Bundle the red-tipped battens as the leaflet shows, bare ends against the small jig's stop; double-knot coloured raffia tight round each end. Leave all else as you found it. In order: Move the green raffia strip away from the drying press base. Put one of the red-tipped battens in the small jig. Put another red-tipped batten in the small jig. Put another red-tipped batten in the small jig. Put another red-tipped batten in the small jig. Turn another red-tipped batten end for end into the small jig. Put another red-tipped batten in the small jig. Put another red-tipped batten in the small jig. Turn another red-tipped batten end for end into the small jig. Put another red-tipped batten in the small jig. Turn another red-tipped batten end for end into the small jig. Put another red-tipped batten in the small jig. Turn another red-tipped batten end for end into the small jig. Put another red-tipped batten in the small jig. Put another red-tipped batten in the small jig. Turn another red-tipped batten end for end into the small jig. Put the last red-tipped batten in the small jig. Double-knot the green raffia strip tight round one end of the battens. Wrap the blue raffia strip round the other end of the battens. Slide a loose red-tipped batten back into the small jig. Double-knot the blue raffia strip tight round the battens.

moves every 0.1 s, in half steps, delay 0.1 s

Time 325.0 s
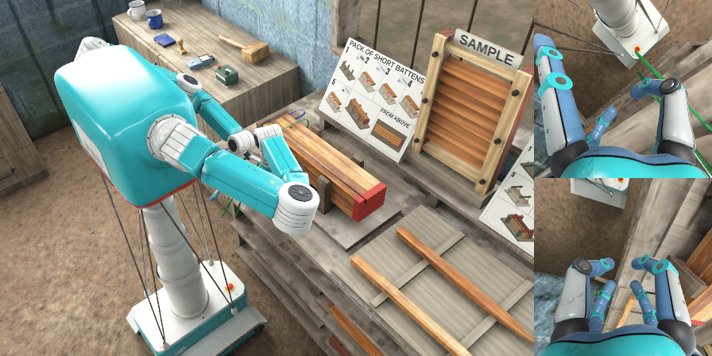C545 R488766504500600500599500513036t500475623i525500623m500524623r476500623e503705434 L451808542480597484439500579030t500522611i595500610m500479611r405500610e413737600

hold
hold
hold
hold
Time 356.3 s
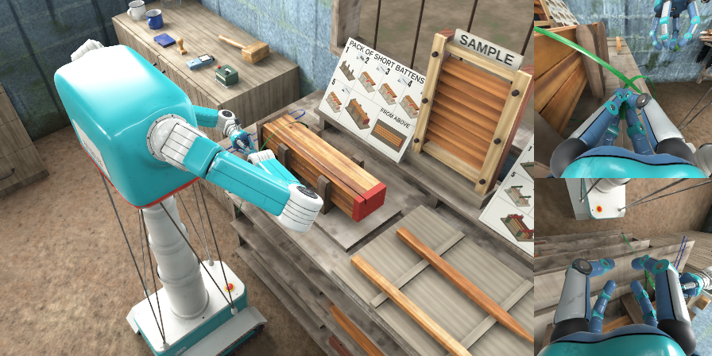C545 R468789527475590535519469593036t500476623i525500623m500525623r476500623e505718445 L469798579555511417445430455000t500505625i506500628m500494627r494500627e375760616

R470512497474548504500
R468518504480550502500
R466520507482552502500
R467520509484552501500
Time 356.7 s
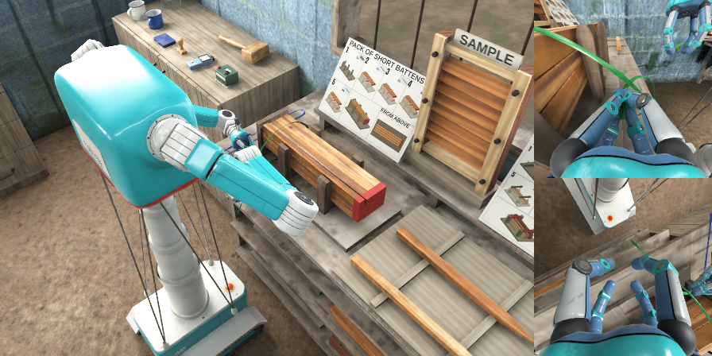C545 R461793526484596523556489582036t500476623i525500623m500525623r476500623e503728450 L469798579555511417445430455000t500505625i506500628m500494627r494500627e375760616

R468520510485552500500
R467520509487554498500
R467520509487554498500
R467518509488552495500e458556532
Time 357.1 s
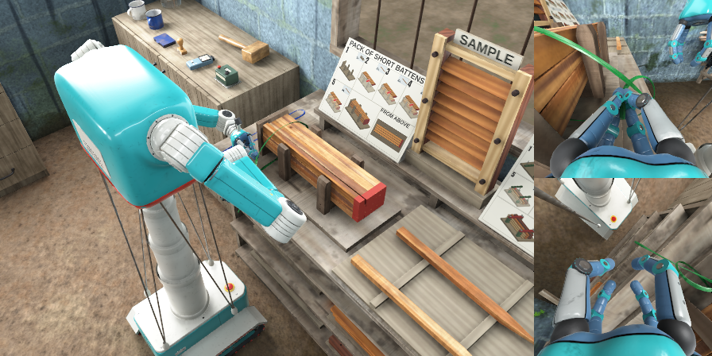C545 R454798528492598517584497555036t500476623i525500623m500525623r476500623e495742456 L469798579555511417445430455000t500505625i506500628m500494627r494500627e375760616

R467520509487552494500
R468522510489552493500
R468524512491552492500
R480540521493548492500
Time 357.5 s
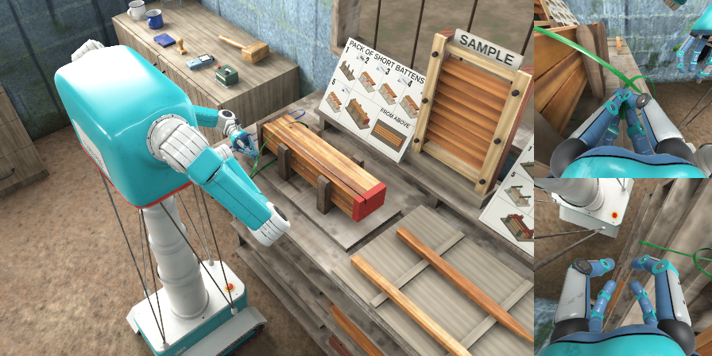C545 R448802530501599511597497523036t500476623i525500623m500525623r476500623e485754462 L469798579555511417445430455000t500505625i506500628m500494627r494500627e375760616

R495564535496540495500
R505570541501530497500e466520526
R506564538503522497500
R504540524501512497500
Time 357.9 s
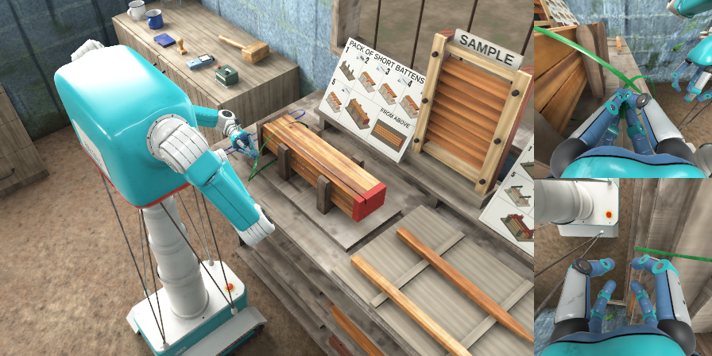C545 R447816538508600506599493491036t500476623i525500623m500525623r476500623e474762468 L469798579555511417445430455000t500505625i506500628m500494627r494500627e375760616

R501514508500504500500
hold
hold
R503502510505498488500
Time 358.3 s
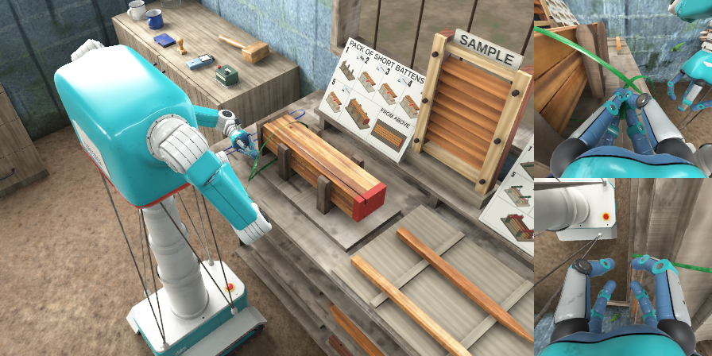C545 R447820540508599506599492487036t500476623i525500623m500525623r476500623e472763471 L469798579555511417445430455000t500505625i506500628m500494627r494500627e375760616

R506506519509498476500
R507508523510496472500
R507508523510496472500
R512512524510496472500
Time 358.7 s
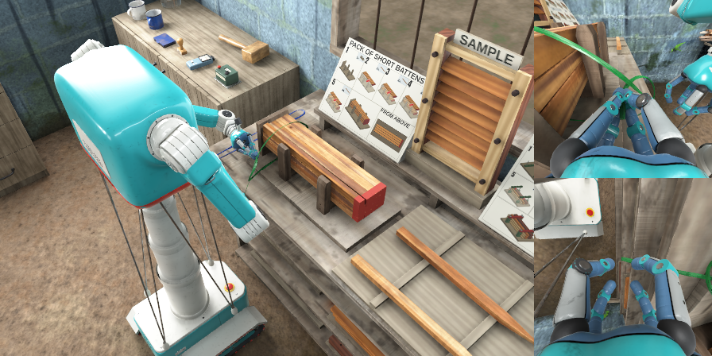C545 R449822544525596512597477489036t500476623i525500623m500525623r476500623e470764474 L469798579555511417445430455000t500505625i506500628m500494627r494500627e375760616

R514516523507498477500e495502523
R519522521505498488500e502498520
R525524519
R518514511
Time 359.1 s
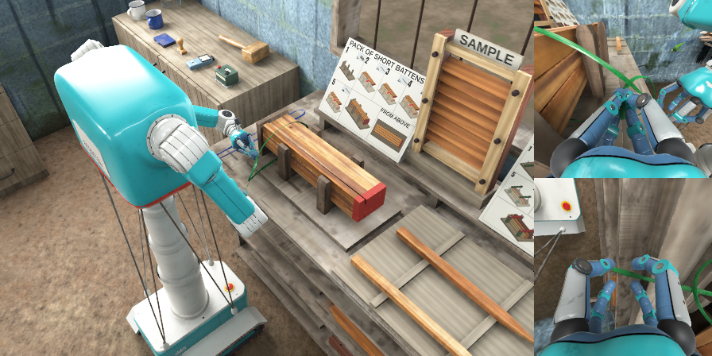C545 R454826549537591516593464489036t500476623i525500623m500525623r476500623e469765478 L469798579555511417445430455000t500505625i506500628m500494627r494500627e375760616

hold
Rm500503501
Rm500504501
hold
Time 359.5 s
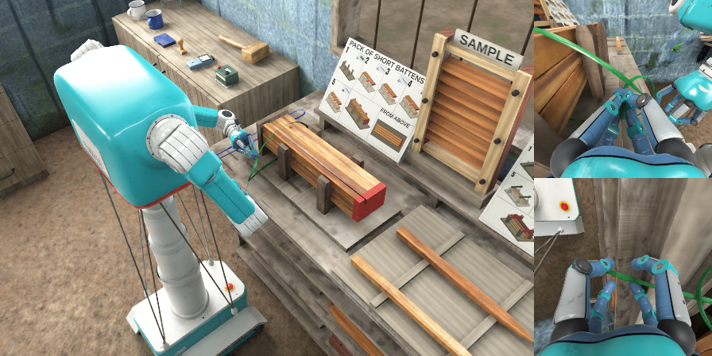C545 R454828549537591516593464489033t500476623i524500623m500522622r476500623e469764479 L468798579555511417445430455000t500505625i506500628m500494627r494500627e375760616

R508500504m500505502
R508502504i501500500m500506502
R510502505
R509500503500500500500i502500501m500507502
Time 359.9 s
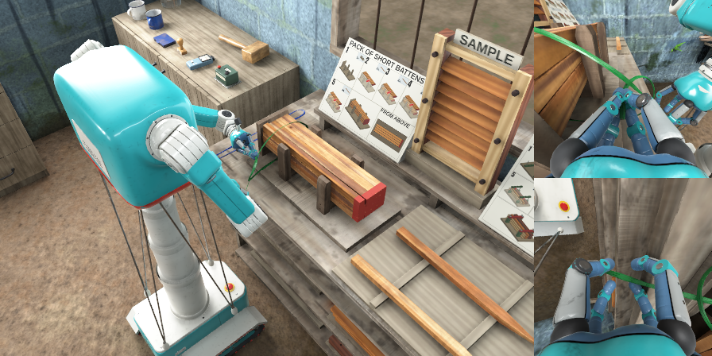C545 R454828549537591517593464489033t500476623i524500623m500522622r476500623e469764479 L468797579555511417445430455000t500505625i506500628m500494627r494500627e375760616

Rm500508502
Ri503500501m500509502
Rt500504500i497500501m500501502r504500500
Rt500505500i496500500m500498501r505500500
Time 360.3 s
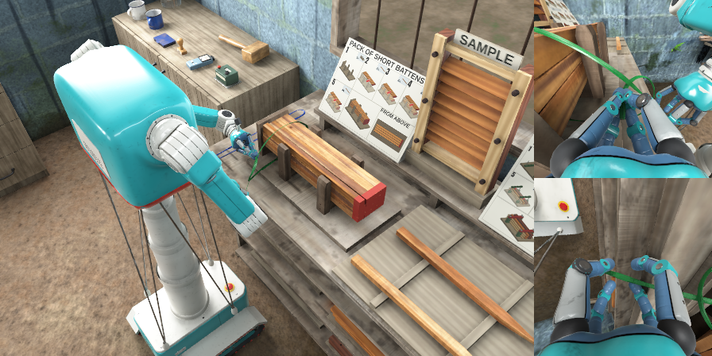C545 R455828549537591517593464489033t500476623i524500623m500522623r476500623e469765479 L468798579555511417445430455000t500505625i506500628m500494627r494500627e375760616

Ri495500500m500497500r505500500
R506500504t500505500i494500500m500496500r505500500
Rt500505500i495500500m500496500r505500500
Ri495500500m500497501r505500500
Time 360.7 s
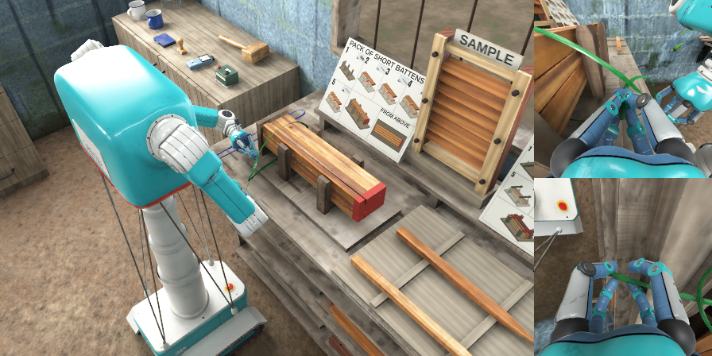C545 R455828550538591517593464489021t500482623i518500623m500516622r481500623e469764479 L469798579555511417445430455000t500505625i506500628m500494627r494500627e375760616

Rt500505500i495500500m500497501r506500500
Rt500505500i495500500m500496501r506500500
Rt500505500i495500500m500496500r506500500
Rt500505500i494500500m500495500r506500500
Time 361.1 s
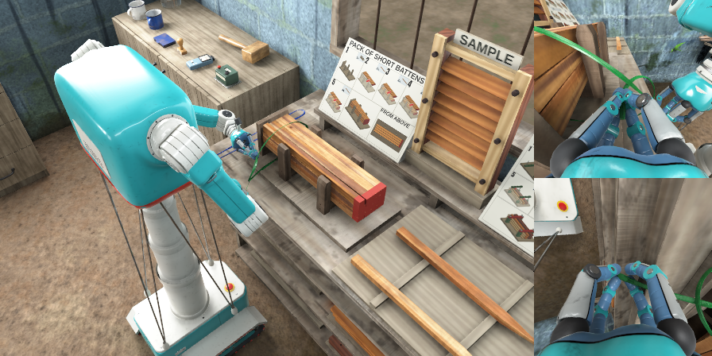C545 R456828550537591517593464489011t500488623i512500623m500512624r487500624e469764479 L469798579555511417445430455000t500505625i506500628m500494627r494500627e375760616

Rt500505500i494500500m500494500r506500500
Rt500505500i494500500m500495500r506500500
Rt500505500i493500501m500494500r508500500
Rt500506499i492500501m500492501r509500501
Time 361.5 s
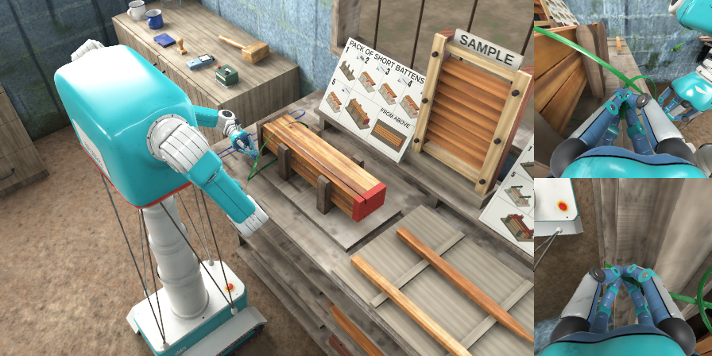C545 R456828550537591517593464489003t500492624i508500625m500508624r492500625e469764479 L469798579555511417445430455000t500505625i506500628m500494627r494500627e375760616

Rt500507499i491500499m500491500r510500499
Rt500508499
Rt500506498i492500497
Rt500510494i483500492m500482492r517500492
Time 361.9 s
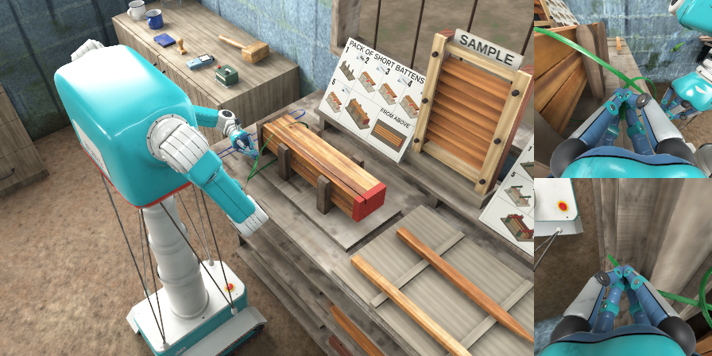C545 R456828550537591517593464489000t500494626i506500628m500507628r494500628e469764479 L469798579555511417445430455000t500505625i506500628m500494627r494500627e375760616

Rt500515490i474500486m500473486r526500486
Rt500519488i469500482m500469482r531500482
Rm500470482
hold
